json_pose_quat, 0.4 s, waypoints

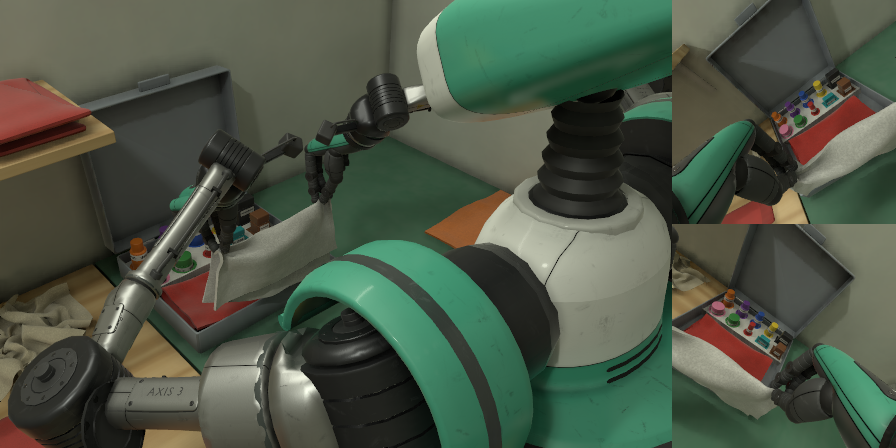R 541 -133 202, 1 6 -100, 100 6 1, 0, tips 20 43 123, 26 56 127, 5 47 123, -10 43 56, -22 42 51. L 538 71 202, 1 -5 -100, -100 0 -1, 0, tips 17 -37 123, 24 -49 125, 5 -45 123, -10 -43 56, -22 -42 51. Base. Camera -194 457 789, 63 -53 -56, -64 -77 0
{"right": {"position": [0.541, -0.133, 0.202], "rotation": [0.017, -0.684, -0.729, -0.024], "gripper": 0.000, "thumb": [0.020, 0.043, 0.123], "index": [0.026, 0.056, 0.127], "middle": [0.005, 0.047, 0.123], "ring": [-0.010, 0.043, 0.056], "little": [-0.022, 0.042, 0.051]}, "left": {"position": [0.538, 0.071, 0.202], "rotation": [0.016, 0.706, -0.708, 0.020], "gripper": 0.000, "thumb": [0.017, -0.037, 0.123], "index": [0.024, -0.049, 0.125], "middle": [0.005, -0.045, 0.123], "ring": [-0.010, -0.043, 0.056], "little": [-0.022, -0.042, 0.051]}, "base": [0.000, 0.000, 0.000]}

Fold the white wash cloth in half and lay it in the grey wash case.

{"right": {"position": [0.578, -0.119, 0.202], "rotation": [0.010, -0.684, -0.729, -0.030], "thumb": [0.020, 0.071, 0.108], "index": [0.018, 0.033, 0.117], "middle": [0.005, 0.037, 0.116], "little": [-0.021, 0.041, 0.052]}, "left": {"position": [0.576, 0.085, 0.202], "rotation": [0.011, 0.706, -0.708, 0.026], "thumb": [0.020, -0.068, 0.108], "index": [0.018, -0.030, 0.116], "middle": [0.005, -0.035, 0.116]}}
